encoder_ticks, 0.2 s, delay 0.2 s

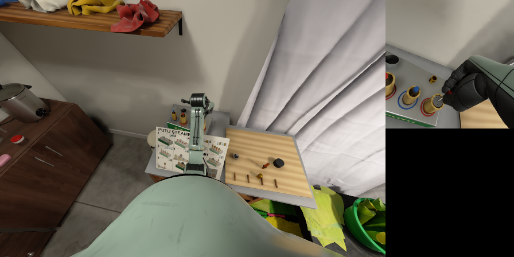R joints 7 26 102 -15 -95 23, 692 -96 998, 1 0 -100, 81 -58 0, 1, tips 19 45 148, 31 63 150, 8 67 150, -13 52 67. Torso joints 674. Base. Camera 103 28 1648, 60 -6 -80, -7 -100 2
2133,2344,3214,1873,970,2306,1,19,45,148,31,63,150,8,67,150,-13,52,67,674,0,0,2048

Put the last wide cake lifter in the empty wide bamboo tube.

2132,2322,3193,1873,1012,2319,0,19,53,146,30,60,149,8,61,147,-13,52,67,674,0,0,2048
